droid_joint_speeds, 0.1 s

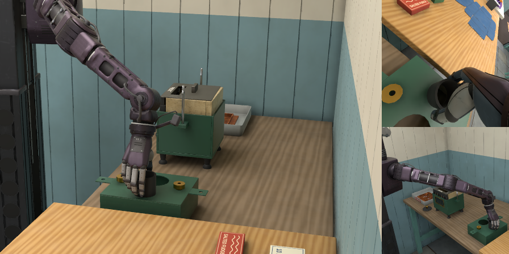R joints 65 68 -103 45 88 -57 88, 391 -608 109, 7 31 -95, -23 -92 -32, 61, tips 13 8 105, 18 83 105, 3 81 105, -11 72 102, -23 68 91. Torso joints 710. Base. Camera 513 -1968 683, -1 95 -30, 100 2 3

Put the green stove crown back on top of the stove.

[0.00, 0.00, 0.00, 0.00, 0.00, 0.00, 0.00, 0.27, 0.000, 0.012, 0.000, 0.000, 0.000, 0.000, 0.000, 0.000, 0.000, 0.000, -0.017, 0.000, 0.001, -0.018, -0.001, 0.000, 0.000, 0.000, 0.00]
